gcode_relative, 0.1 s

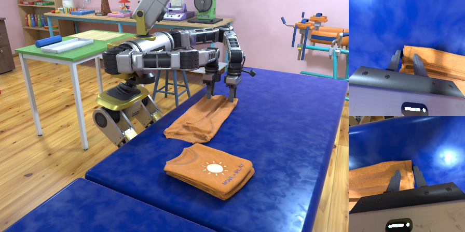R 287 194 17, 0 -3 -100, -12 99 -3, 35. L 400 211 15, 0 -2 -100, 12 -99 2, 33. Base. Camera 923 -1173 615, -48 77 -43, 85 52 -1

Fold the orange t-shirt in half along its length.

T1 G91 G1 X0.2 Y-2.8 Z0.3 A-0.9 B0.0 C0.0 S35.0
T2 G91 G1 X-0.1 Y-3.1 Z-0.1 A-0.7 B0.0 C0.1 S33.4
